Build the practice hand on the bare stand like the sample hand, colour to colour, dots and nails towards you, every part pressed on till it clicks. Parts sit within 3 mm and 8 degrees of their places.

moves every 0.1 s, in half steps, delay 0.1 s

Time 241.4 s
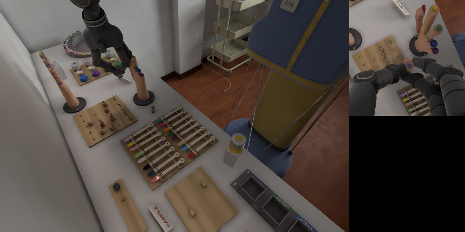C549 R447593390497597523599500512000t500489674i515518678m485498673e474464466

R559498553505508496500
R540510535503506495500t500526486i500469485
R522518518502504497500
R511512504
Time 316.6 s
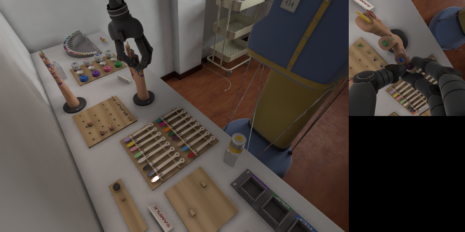C549 R464596397511599504599489491000t500488675i515518679m485498673e469477496

R509484501t500496500i500503500m500504501
R507470500t500493501i500503499m500515503
R504456498500506500500t500492501i500500499m500516504
R500450496500512500500t500495501m500514503e512480507
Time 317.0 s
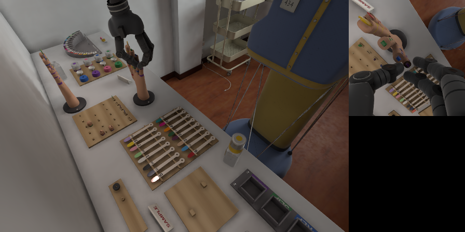C549 R465592397511599503599489491010t500482675i515521678m485507674e470476497

R493462492502520501500t500499501m500508503
R487476486501530503500i500499500
R482492480499534502500m500502501
R478502478499534502500
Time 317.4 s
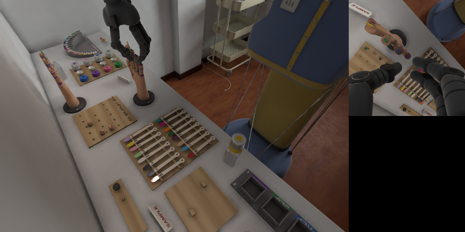C549 R462586394511599501596490473017t500479676i515520678m485518678e472473498

R476510477501536503500m500501500
R476516474501536503500
R473520471501536503500e485520478
R473524471501536503500e486520476
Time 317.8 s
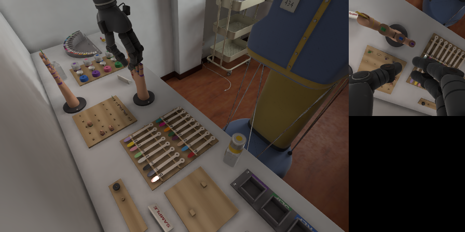C549 R456589389510600499585491448018t500479676i515520678m485519678e469477495

R471528470499534502500e485524475
R470530469499534502500
R469530470501536503500
R469532470501538503500
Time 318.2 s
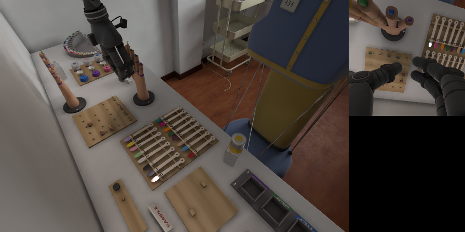C549 R449595382509600497568492428018t500479676i515520678m485519678e466481489

R470536469501536503500
R471536467501536503500
R470536469500536504500
R470538469500536504500e486532469
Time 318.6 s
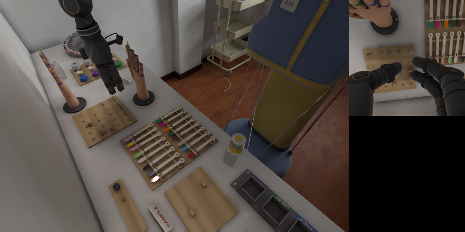C549 R442604375507600496545494411018t500479676i515520678m485519678e463487481

R470540469501536503500e487532467
R470540469501536503500e486536464
R470542469501536503500e486540464
R470540469499536502500e488540465
